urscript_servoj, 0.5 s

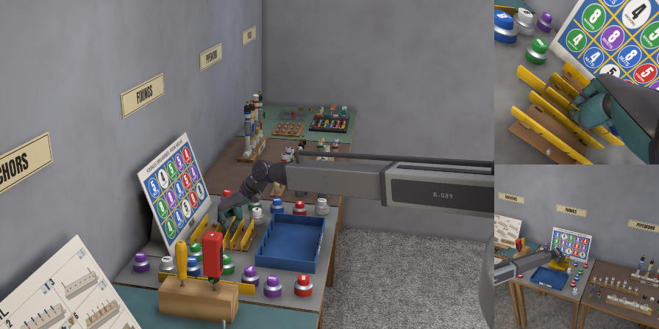R joints 11 81 277 23 -50 -39, 886 -94 835, 0 2 -100, 95 30 1, 0, tips 15 43 121, 21 55 121, 6 55 123, -8 29 70, -16 30 60. Torso joints 657. Base. Camera 157 1202 1639, 42 -83 -36, -89 -45 -1
servoj([0.1950, 1.4086, 0.277, 0.4075, -0.8643, -0.6763])
rq_move(255)
set_thumb([0.015, 0.043, 0.121])
set_index([0.021, 0.055, 0.121])
set_middle([0.006, 0.055, 0.123])
set_ring([-0.008, 0.029, 0.070])
set_little([-0.016, 0.030, 0.060])
set_torso([0.657])
set_base([0.000, 0.000, 0.0000])

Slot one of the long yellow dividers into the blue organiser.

servoj([0.2060, 1.4217, 0.282, 0.4423, -0.9068, -0.6664])
set_thumb([0.021, 0.077, 0.099])
set_index([0.020, 0.041, 0.115])
set_middle([0.005, 0.034, 0.110])
set_ring([-0.008, 0.028, 0.065])
set_little([-0.016, 0.031, 0.058])
set_base([0.000, 0.000, 0.0003])
